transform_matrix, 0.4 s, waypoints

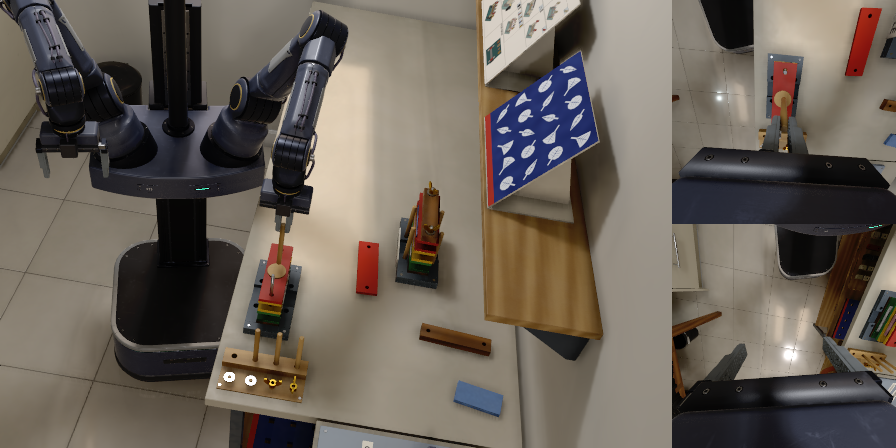R 391 -213 382, 0 0 -100, 0 100 0, 110. L 471 235 278, 0 0 -100, 26 96 0, 11. Base. Camera 1623 23 1535, -66 19 -72, 15 98 13
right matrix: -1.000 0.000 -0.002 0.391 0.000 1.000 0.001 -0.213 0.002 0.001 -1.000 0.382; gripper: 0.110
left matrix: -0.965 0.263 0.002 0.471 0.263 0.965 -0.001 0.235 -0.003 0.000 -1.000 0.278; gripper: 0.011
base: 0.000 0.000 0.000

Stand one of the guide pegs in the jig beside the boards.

right matrix: -1.000 0.000 -0.002 0.391 0.000 1.000 0.000 -0.213 0.002 0.000 -1.000 0.382
left matrix: -0.965 0.262 0.000 0.449 0.262 0.965 0.000 0.277 0.000 0.000 -1.000 0.225; gripper: 0.000
